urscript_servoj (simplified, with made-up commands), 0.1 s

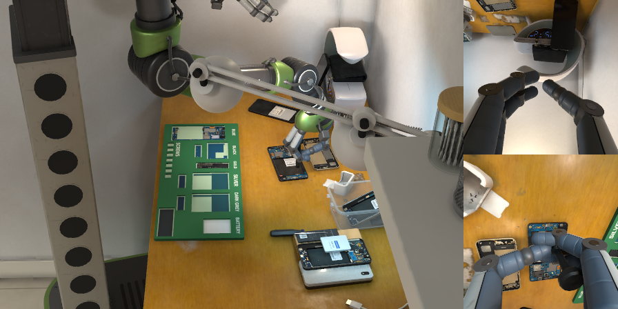R joints -15 -4 81 -10 -47 -161, 433 -132 56, -17 0 -99, -99 -1 17, 0, tips 0 4 125, 12 -1 128, -12 4 128. L joints -18 -31 128 -46 -57 -61, 438 165 303, 71 -29 -64, 35 94 -4, 4, tips 0 11 146, 12 -10 147, -12 -10 147. Torso joints 792. Base. Camera -116 -1398 1054, 23 78 -58, 96 -28 0
right: servoj([-0.2651, -0.0778, 1.4050, -0.1680, -0.8156, -2.8049])
right: rq_move(255)
right: set_thumb([0.000, 0.004, 0.125])
right: set_index([0.012, -0.001, 0.128])
right: set_middle([-0.012, 0.004, 0.128])
left: servoj([-0.3176, -0.5444, 2.2378, -0.7996, -0.9899, -1.0561])
left: rq_move(247)
left: set_thumb([0.000, 0.011, 0.146])
left: set_index([0.012, -0.010, 0.147])
left: set_middle([-0.012, -0.010, 0.147])
set_torso([0.792])
set_base([0.000, 0.000, 0.0000])

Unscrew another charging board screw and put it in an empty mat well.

right: servoj([-0.2640, -0.0837, 1.4250, -0.1655, -0.8298, -2.8088])
right: set_thumb([0.000, 0.018, 0.112])
right: set_index([0.012, -0.015, 0.119])
right: set_middle([-0.012, -0.007, 0.121])
left: rq_move(246)
left: set_thumb([0.000, 0.012, 0.146])
left: set_index([0.012, -0.011, 0.147])
left: set_middle([-0.012, -0.010, 0.146])
